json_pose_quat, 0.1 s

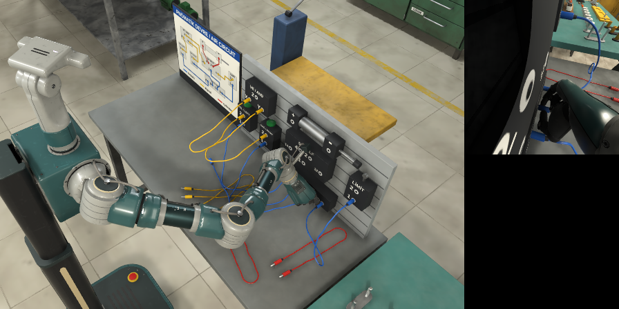R 697 -314 52, 48 11 -87, -7 -98 -16, 2, tips 12 36 105, 18 59 109, 7 46 63, -10 43 55, -22 42 50. Base. Camera -78 -871 1277, 41 53 -74, 79 -61 0
{"arm": {"position": [0.697, -0.314, 0.052], "rotation": [0.070, -0.965, 0.056, -0.244], "gripper": 0.002, "thumb": [0.012, 0.036, 0.105], "index": [0.018, 0.059, 0.109], "middle": [0.007, 0.046, 0.063], "ring": [-0.010, 0.043, 0.055], "little": [-0.022, 0.042, 0.050]}, "base": [0.000, 0.000, 0.000]}

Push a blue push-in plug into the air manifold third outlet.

{"arm": {"position": [0.693, -0.314, 0.055], "rotation": [0.071, -0.966, 0.055, -0.244], "gripper": 0.006, "thumb": [0.012, 0.031, 0.105], "index": [0.017, 0.064, 0.108], "middle": [0.007, 0.045, 0.064], "ring": [-0.010, 0.042, 0.056], "little": [-0.022, 0.041, 0.052]}, "base": [0.000, 0.000, -0.001]}
